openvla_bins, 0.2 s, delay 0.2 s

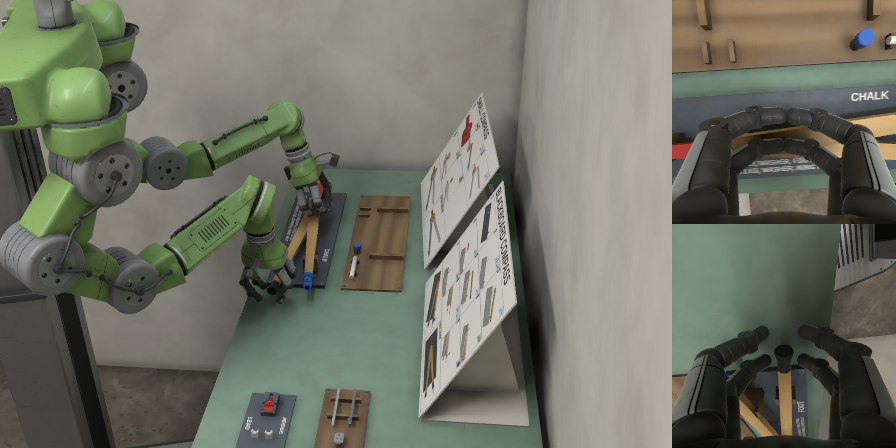R -139 144 1768, 8 77 64, -97 -8 22, 30, tips 18 -23 146, 18 23 146, -18 23 147, -18 -23 147. L -34 -31 2013, 34 85 42, -21 50 -84, 0, tips 18 8 130, 18 -5 130, -18 -6 129, -18 7 129. Base. Camera 1035, -4 -86 -51

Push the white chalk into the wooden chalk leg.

128 109 118 127 132 131 60 128 128 128 128 128 128 128 128 128 128 128 128 128 128 128 128 128 128 0 128 128 128 128 128 128 128 128 128 128 128 128 128 128 128
